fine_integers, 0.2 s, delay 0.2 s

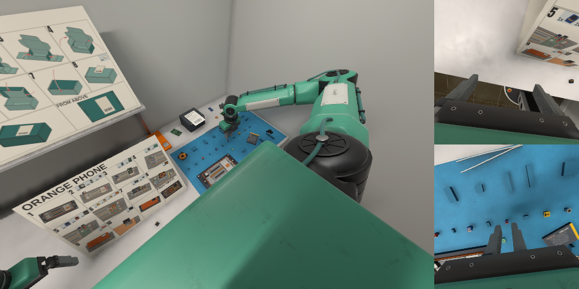R 462 -455 58, 0 1 -100, -6 -100 -1, 20. L 365 332 154, 0 0 -100, 2 -100 0, 110. Base. Head -42 53. Camera 109 -50 688, 44 -40 -80, -67 -75 0
46230,-45451,5753,-31329,984,14,1969,36523,33244,15413,-31413,-268,2,11000,0,0,0,-7290,9298

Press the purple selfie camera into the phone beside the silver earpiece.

46158,-45432,5381,-31344,914,-11,1968,36512,33265,15403,-31414,-267,-9,11000,2,3,0,-7288,9298
